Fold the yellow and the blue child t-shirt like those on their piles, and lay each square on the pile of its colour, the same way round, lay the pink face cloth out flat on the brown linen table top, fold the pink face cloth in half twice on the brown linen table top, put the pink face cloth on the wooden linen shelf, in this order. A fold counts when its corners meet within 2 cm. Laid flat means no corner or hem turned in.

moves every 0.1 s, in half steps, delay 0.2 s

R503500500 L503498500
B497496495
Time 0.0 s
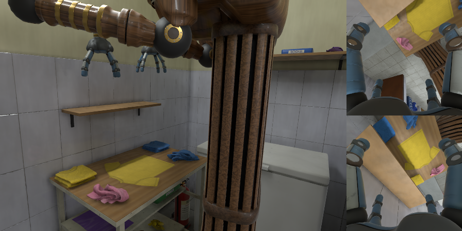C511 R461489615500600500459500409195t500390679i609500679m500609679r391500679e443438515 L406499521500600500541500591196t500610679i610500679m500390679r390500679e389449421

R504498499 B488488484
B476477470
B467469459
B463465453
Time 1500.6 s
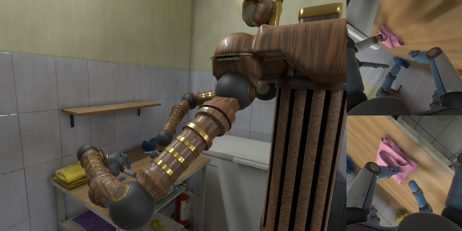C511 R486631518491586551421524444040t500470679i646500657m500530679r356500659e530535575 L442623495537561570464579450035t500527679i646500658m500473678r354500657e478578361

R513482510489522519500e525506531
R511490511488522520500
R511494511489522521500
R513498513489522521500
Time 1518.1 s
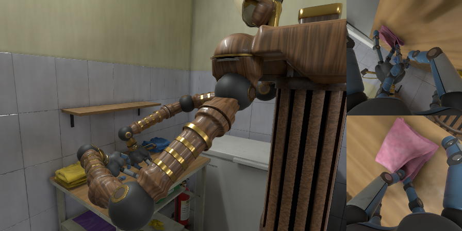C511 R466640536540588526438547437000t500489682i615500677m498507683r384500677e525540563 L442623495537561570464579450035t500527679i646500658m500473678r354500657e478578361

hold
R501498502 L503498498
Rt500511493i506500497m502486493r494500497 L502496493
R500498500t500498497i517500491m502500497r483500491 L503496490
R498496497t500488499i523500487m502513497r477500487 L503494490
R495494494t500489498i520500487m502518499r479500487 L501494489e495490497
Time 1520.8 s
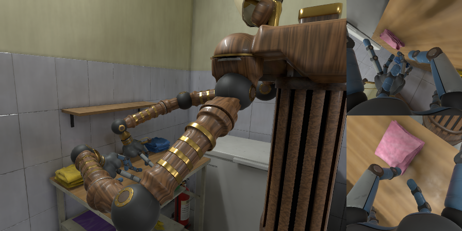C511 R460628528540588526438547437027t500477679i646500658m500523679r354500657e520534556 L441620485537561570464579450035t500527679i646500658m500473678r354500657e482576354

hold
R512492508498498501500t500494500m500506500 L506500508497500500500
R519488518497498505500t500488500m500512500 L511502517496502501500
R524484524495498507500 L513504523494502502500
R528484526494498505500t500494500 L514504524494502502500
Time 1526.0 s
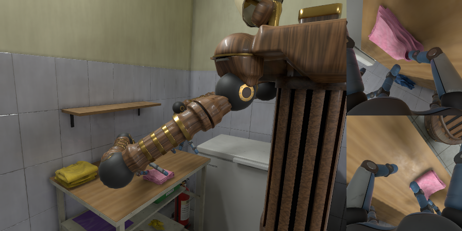C511 R511619575500600500442500418050t500465679i646500658m500535679r354500657e601527623 L467636538537577552455564437035t500527679i646500658m500473678r354500657e459574399

L510500513
L510498510
L509498508
L506498508
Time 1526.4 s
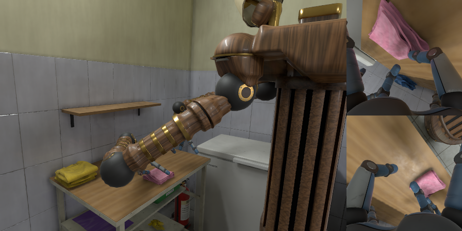C511 R511619575500600500442500418050t500465679i646500658m500535679r354500657e601527623 L469636541537577552455564437035t500527679i646500658m500473678r354500657e459575402

hold
hold
hold
L500502497494500505500t500495500m500504501e487484513
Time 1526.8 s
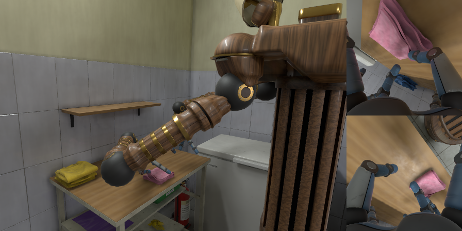C511 R511619575500600500442500418050t500465679i646500658m500535679r354500657e601527623 L470636542537577552455564437035t500527679i646500658m500473678r354500657e459575403

L500506497487500510500e479470525
L502506499483500511500t500495500m500505500
L502504499483500511500t500495500m500506500
R502500499 L502502499484500512500t500495500m500506500
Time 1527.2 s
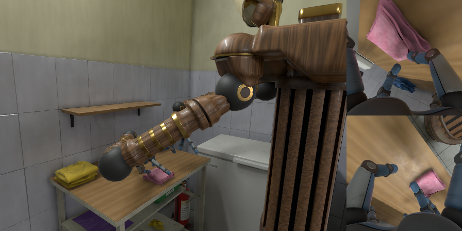C511 R511619575500600500442500418050t500465679i646500658m500535679r354500657e601526623 L469638542533583546452556433027t500522679i646500658m500476679r354500657e456570406

L500502497484500512500t500495500m500506500
L502502496483500514500t500495500m500506499
L500502497484500512500t500495500m500506499
L500502497491500507500t500495500m500506500
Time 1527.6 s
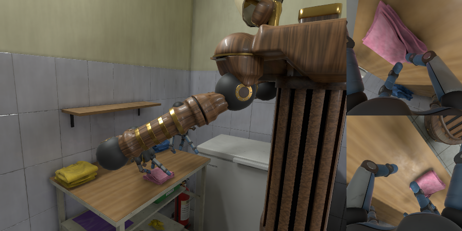C511 R511619575500600500442500418050t500465679i646500658m500535679r354500657e601527623 L469639541524591535447543426014t500516679i646500658m500483679r354500657e452564413

L498502494t500495500m500505500
L499500493t500495500m500505500
L499500493t500495500m500506500
Lt500494499m500507500
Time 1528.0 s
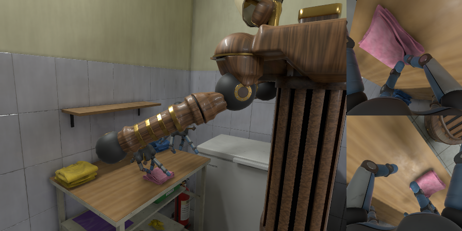C511 R511619575500600500442500418050t500465679i646500658m500535679r354500657e601527623 L468640541521593531446538425003t500510679i646500658m500488680r354500657e451562415

Lt500493500m500509500
Lt500491499m500509499
Lt500493496i499500501m500512495r502500501
Lt500490493i496500504m500518491r505500504
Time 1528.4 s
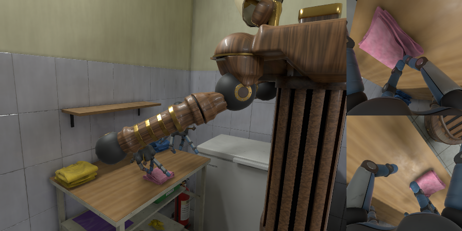C511 R511619575500600500442500418050t500465679i646500658m500535679r354500657e601527623 L468640540521593531446538425000t500508682i646500658m500490684r354500657e451562415

Lt500488492i491500507m500521489r508500506
Li491500508r508500506
Li492500506r508500506
Lt500490494i492500506r508500506
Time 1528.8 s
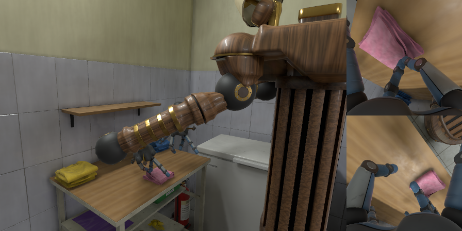C511 R511619575500600500442500418050t500465679i646500658m500535679r354500657e601527623 L468640540521593531446538425000t500505680i639500664m500493682r361500663e451562415

Li492500506r508500505
Li492500505r508500505
L499498496i494500504r508500505
L498498494i498500501r508500505
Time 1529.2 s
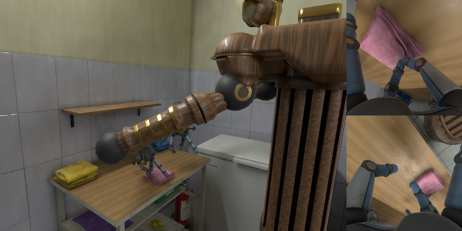C511 R511619575500600500442500418050t500465679i646500658m500535679r354500657e601527623 L468640540521593531446538425000t500505680i630500670m500492683r371500669e451562415

L497498492i496500502r508500504
L495498491i497500502r509500504
L495498491i496500502r507500503
L494498489i497500501
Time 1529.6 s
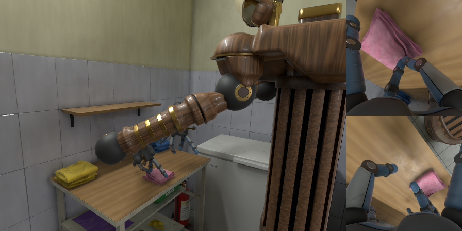C511 R511619575500600500442500418050t500465679i646500658m500535679r354500657e601527623 L467640539521593531446538425000t500505680i625500673m500492683r380500675e451562413

L494498489i499500500
L494498489i497500501r501500501e496494498
L497498490i496500502
L495498491i495500502
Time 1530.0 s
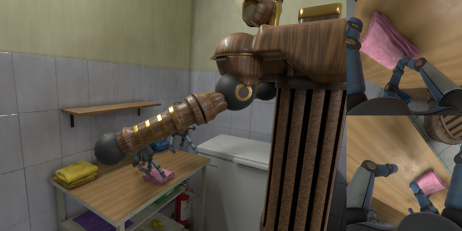C511 R511619575500600500442500418050t500465679i646500658m500535679r354500657e601527623 L466640537521593531446538425000t500505680i622500674m500492683r384500677e450561412

L495498491i496500502
L495498491i497500501
L497498492
L498498494
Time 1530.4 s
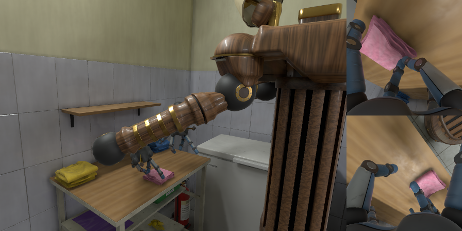C511 R511619575500600500442500418050t500465679i646500658m500535679r354500657e601527623 L464640535521593531446538425000t500505680i617500677m500492683r384500677e450561410

L499498496
hold
hold
hold
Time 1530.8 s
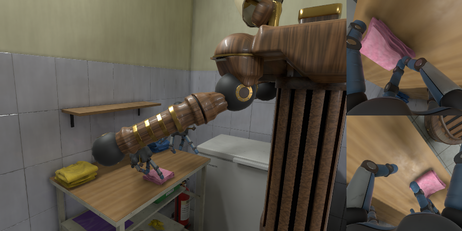C511 R511619575500600500442500418050t500465679i646500658m500535679r354500657e601527623 L464640535522593531446538425000t500505680i616500677m500492683r384500677e450561409

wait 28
L498488494500508500500
L494478489498516501500t500497496i507500497m500511494r493500497
L493476488500520503500t500512500i517500491m500493498r481500490
L494478489500522503500t500522500i527500483m500479497r480500489
L497480492500524503500t500523500i522500484m500476499r484500489
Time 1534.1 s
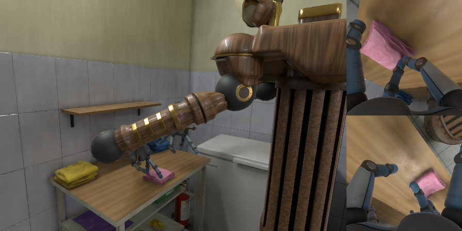C511 R511619575500600500442500418050t500465679i646500658m500535679r354500657e601527623 L463636533523593528438537430000t500508679i622500674m500493682r377500674e449558409

L500484497500526503500i515500489m500477500r489500491
L500488500498528504500m500489499r494500495e490476529
L502488503498530504500r493500494
L504488505498532504500
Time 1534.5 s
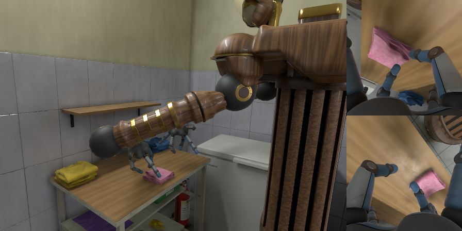C511 R511619575500600500442500418050t500465679i646500658m500535679r354500657e601527623 L462633532526594523425535444043t500531679i645500658m500469680r364500666e447554412

L504488505498532504500
L505490506500534503500r496500497
L506492508501536504500
L506492508499536506500r495500496e495478542
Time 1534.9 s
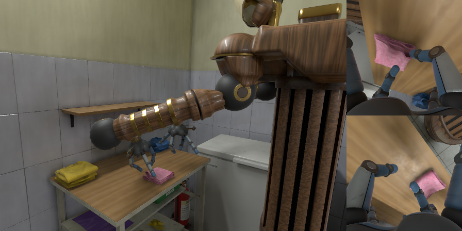C511 R511619575500600500442500418050t500465679i646500658m500535679r354500657e601527623 L463631533529595515412532465044t500531679i646500658m500468679r362500664e446550419

L506494508498534504500r495500496
L506496508498534504500r495500496
L506496508499536506500
L503496508499536506500r497500497
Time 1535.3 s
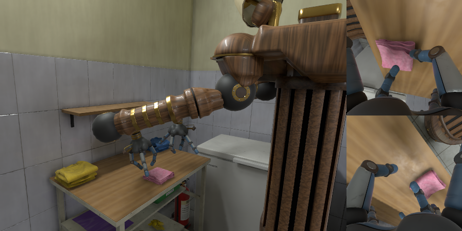C511 R511619575500600500442500418050t500465679i646500658m500535679r354500657e601527623 L464630535529596507405529490044t500531679i646500658m500468679r357500660e445546427

L506498508498534504500
L506498508498534504500e504486540
L506498508501532504500e503484539
L506498508501532504500
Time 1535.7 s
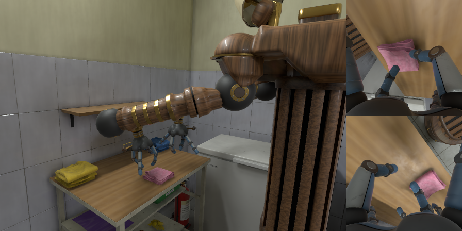C511 R511619575500600500442500418050t500465679i646500658m500535679r354500657e601527623 L465630537526596498405526516044t500531679i646500658m500468679r354500657e445543435

L505500506499530506500
L507500505498528504500
L505500506500526503500
L505500506500526503500
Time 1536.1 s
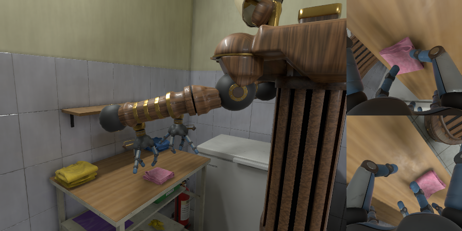C511 R511619575500600500442500418050t500465679i646500658m500535679r354500657e601527623 L466630539522597492410523538044t500531679i646500658m500468679r354500657e446541442

L504500505500524503500
L505500503500520503500
L505498503500516503500
Le502492516
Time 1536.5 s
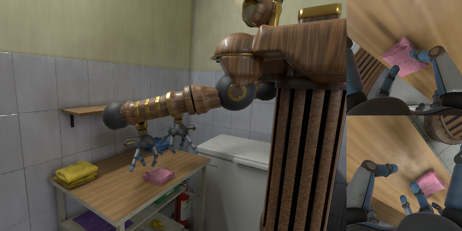C511 R511619575500600500442500418050t500465679i646500658m500535679r354500657e601527623 L466630540519598488418522553044t500531679i646500658m500468679r354500657e447540446

L502498499501502502500
hold
hold
L500504497499500498500
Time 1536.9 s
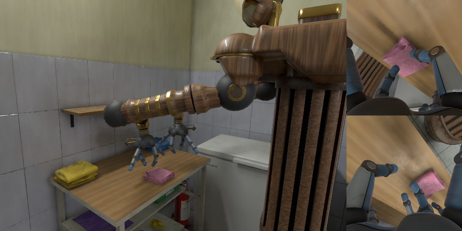C511 R511619575500600500442500418050t500465679i646500658m500535679r354500657e601527623 L467630541517598487420521557044t500531679i646500658m500468679r354500657e447539448

L500508500
L501512502499500498500
L501512502499500498500
L500514500499500496500
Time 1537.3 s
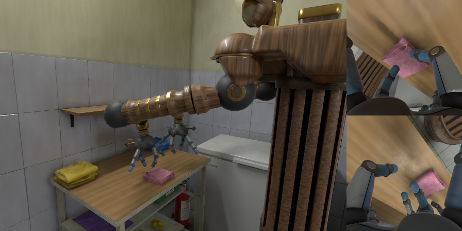C511 R511619575500600500442500418050t500465679i646500658m500535679r354500657e601527623 L467632541518597486421523557044t500531679i646500658m500468679r354500657e448540449

L500516500499500496500
L500516500498500497500
L501516502498500497500
L501516502498500497500
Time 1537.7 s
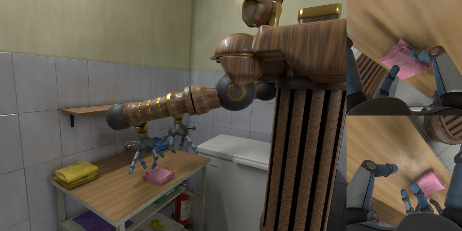C511 R511619575500600500442500418050t500465679i646500658m500535679r354500657e601527623 L467636542521597485421526556044t500531679i646500658m500468679r354500657e449543451

L500516500498500497500
L500516500498500497500
L503514500
L503510500499500498500
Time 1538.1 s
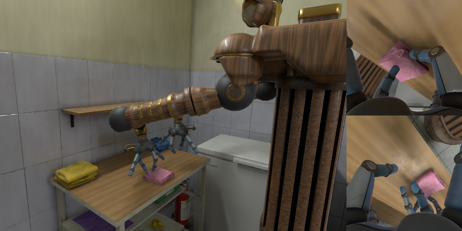C511 R511619575500600500442500418050t500465679i646500658m500535679r354500657e601527623 L467640542524596483422530556044t500531679i646500658m500468679r354500657e451546453

L500508500
hold
L500500497502500499500
hold
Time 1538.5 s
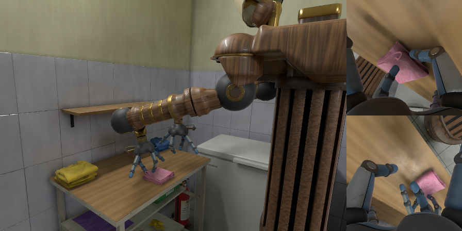C511 R511619575500600500442500418050t500465679i646500658m500535679r354500657e601527623 L467642543525595482423531555044t500531679i646500658m500468679r354500657e452547455

L500498497500500500500
Lt500497500m500502500e502494509
L503502498505500506500t500495500m500504500
L503506498508500514500t500495500m500504500
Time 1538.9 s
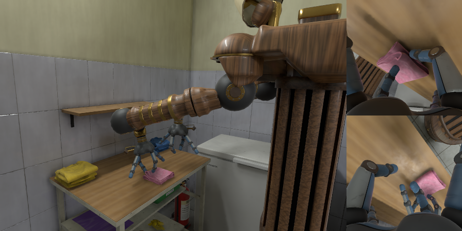C511 R511619575500600500442500418050t500465679i646500658m500535679r354500657e601527623 L467642543525595482423531555043t500531679i646500658m500468679r354500657e452546455

L505506496507500512500t500495500m500505500
L505502496506500508500t500495500m500505500
L502498496t500495500m500505500
Lt500495500m500505500
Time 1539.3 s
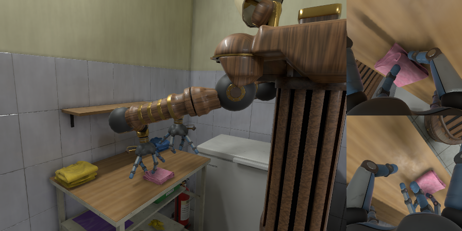C511 R511619575500600500442500418050t500465679i646500658m500535679r354500657e601527623 L467643543517598487421522557031t500524679i646500658m500474679r354500657e450546452

L500496497t500495500m500505500
Lt500495500m500505500
L502496496t500494500m500505500
Lt500494500m500505500
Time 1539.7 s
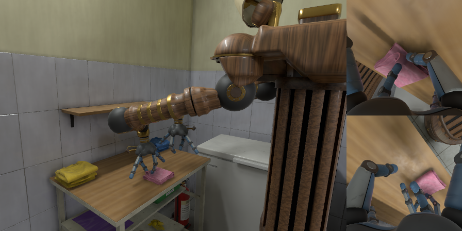C511 R511619575500600500442500418050t500465679i646500658m500535679r354500657e601527623 L467643543517598487421521557020t500518679i646500658m500479679r354500657e450546451

L503496498t500494500m500505500
L503496498t500494500m500506500
Lt500494500m500506500
L500496497t500494499m500506499
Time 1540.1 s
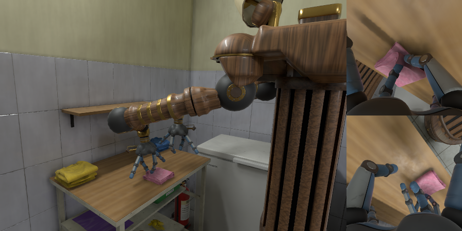C511 R511619575500600500442500418050t500465679i646500658m500535679r354500657e601527623 L468642543517598487421521557007t500511680i646500658m500484680r354500657e450545451

Lt500492500m500508499
L502496496t500492499m500509498
L502496496t500492496i499500501m500510495r501500501
Lt500488494i496500504m500516491r506500505
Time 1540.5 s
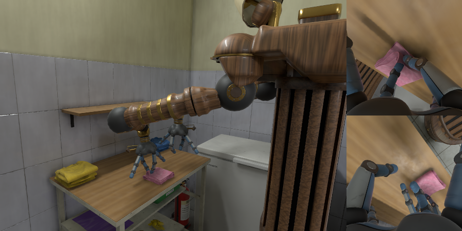C511 R511619575500600500442500418050t500465679i646500658m500535679r354500657e601527623 L468642543517598487421521557004t500508682i646500658m500485682r354500657e450545451

Lt500485493i493500506m500520489r507500506
Lt500485493i492500507r508500506
Li490500508r508500506
Li492500505r508500506
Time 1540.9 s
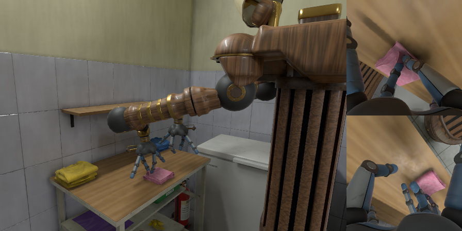C511 R511619575500600500442500418050t500465679i646500658m500535679r354500657e601527623 L468642543517598487421521557002t500507682i638500664m500485682r360500663e450545450

Li494500504r508500505
Li496500502r508500505
Li493500504r508500505
Li492500504r508500505
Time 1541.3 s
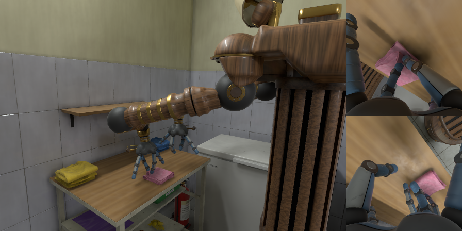C511 R511619575500600500442500418050t500465679i646500658m500535679r354500657e601527623 L468642543517598487421521557002t500507682i630500670m500486682r370500669e450545450

Li492500504r509500505
Li493500503r509500504
Li493500503r507500503
hold
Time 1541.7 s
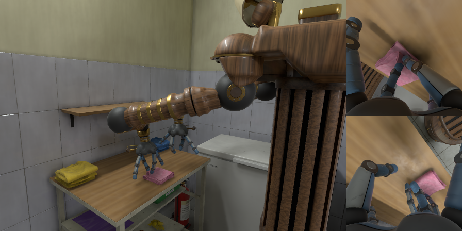C511 R511619575500600500442500418050t500465679i646500658m500535679r354500657e601527623 L468642543517598487421521557002t500507682i621500674m500486682r380500675e450545450

Lr502500501
Li498500501
L499498496
L499496496
L499494496
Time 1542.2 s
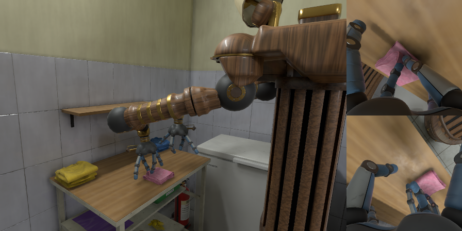C511 R511619575500600500442500418050t500465679i646500658m500535679r354500657e601527623 L468642542517598487421521557002t500507682i616500677m500486682r384500677e450545450

L498492494
L496492495
L496494495
L497496492
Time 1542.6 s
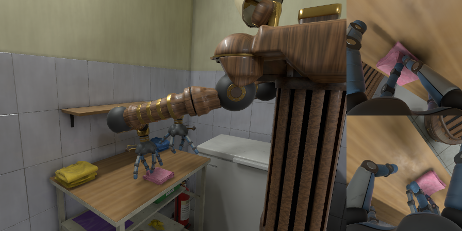C511 R511619575500600500442500418050t500465679i646500658m500535679r354500657e601527623 L467640542517598487421521557002t500507682i615500677m500486682r384500677e449545450

L497498492
L495498491
L495498491
L495498491
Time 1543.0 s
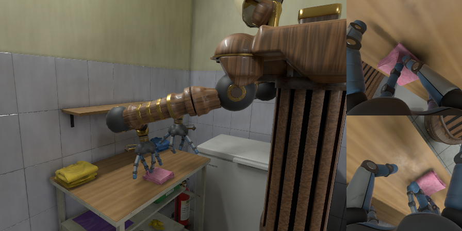C511 R511619575500600500442500418050t500465679i646500658m500535679r354500657e601527623 L466640541517598487421521557002t500507682i615500677m500486682r384500677e449545448

L494498492
L494498492
L495498491
L495498491e499494498
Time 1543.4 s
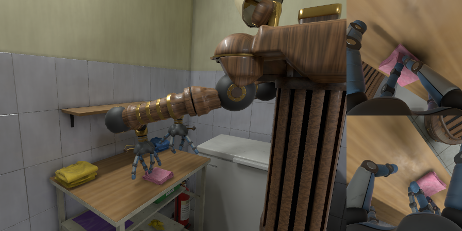C511 R511619575500600500442500418050t500465679i646500658m500535679r354500657e601527623 L465640539517598487421521557002t500507682i615500677m500486682r384500677e448545447

L495498491
L497498492
L497498492
L498498494
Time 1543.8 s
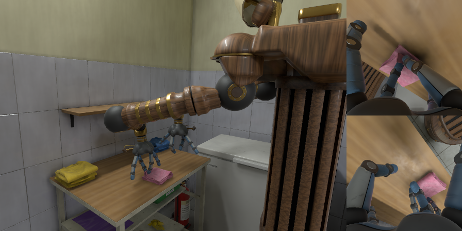C511 R511619575500600500442500418050t500465679i646500658m500535679r354500657e601527623 L464640538517598487421521557002t500507682i615500677m500486682r384500677e448543446

L499498496
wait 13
L500500497
L499502496t500492495i506500497m500514491r495500498
Lt500507498i516500491m500500495r484500492
